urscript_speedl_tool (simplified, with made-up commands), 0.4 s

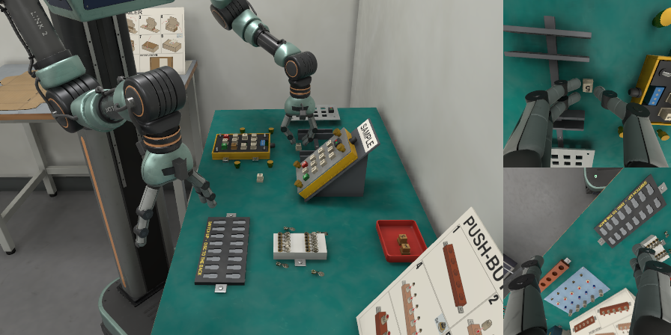R -154 477 595, 0 100 0, 70 0 72, 126, tips 0 -75 146, 12 74 147, -12 74 147. L 120 642 1163, 0 100 0, -100 0 3, 19, tips 0 18 145, 12 -17 146, -12 -17 147. Base. Camera 679, -2 54 84, 100 4 0

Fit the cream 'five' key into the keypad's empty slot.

right: speedl(in_tool([0.000, 0.000, 0.000, 0.00, 0.00, 0.00]), a=5)
right: rq_move(0)
right: set_thumb([0.000, 0.000, 0.000])
right: set_index([0.000, 0.000, 0.000])
right: set_middle([0.000, 0.000, 0.000])
left: speedl(in_tool([0.000, 0.000, 0.026, 0.00, 0.00, 0.00]), a=5)
left: rq_move(217)
left: set_thumb([0.000, 0.000, 0.000])
left: set_index([0.000, 0.000, 0.000])
left: set_middle([0.000, 0.000, 0.000])
set_base([0.000, 0.000, 0.000])
